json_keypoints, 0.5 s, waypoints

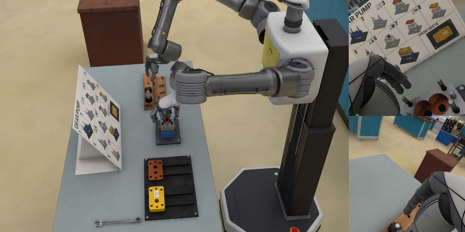R 618 -248 142, 24 3 -97, 40 -91 7, 16, tips 15 28 134, 17 73 135, 7 47 80, -11 44 71. L 553 32 113, 6 -4 -100, -99 -14 -6, 66, tips 12 -9 134, 26 -91 135, 6 -92 135, -11 -46 63. Base. Camera 554 1336 1279, -2 -75 -66, -100 6 -3
{"right": {"points": [588.9, -251.6, 258.6, 610.2, -231.3, 140.9, 624.9, -264.5, 143.4], "thumb": [14.8, 27.9, 134.4], "index": [16.6, 73.4, 135.2], "middle": [6.6, 47.3, 80.1], "ring": [-10.7, 43.7, 71.2]}, "left": {"points": [546.1, 36.2, 232.9, 510.8, 26.1, 110.8, 596.0, 37.7, 115.6], "thumb": [11.8, -9.3, 133.9], "index": [25.8, -91.5, 135.3], "middle": [6.5, -91.7, 135.4], "ring": [-10.7, -45.6, 62.7]}, "base": [0.0, 0.0, 0.000]}

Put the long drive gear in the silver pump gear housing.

{"right": {"points": [618.3, -197.7, 235.9, 612.8, -189.3, 115.0, 631.1, -220.3, 117.3], "thumb": [15.2, 28.6, 133.6], "index": [16.4, 73.4, 135.2], "middle": [6.2, 47.3, 79.6], "ring": [-10.7, 43.7, 71.0]}, "left": {"points": [526.2, 181.5, 234.7, 535.9, 137.5, 115.1, 603.0, 191.3, 133.0], "thumb": [11.5, -8.6, 133.8], "index": [25.7, -92.0, 135.2], "middle": [6.4, -93.4, 134.9], "ring": [-10.8, -43.8, 71.2]}}
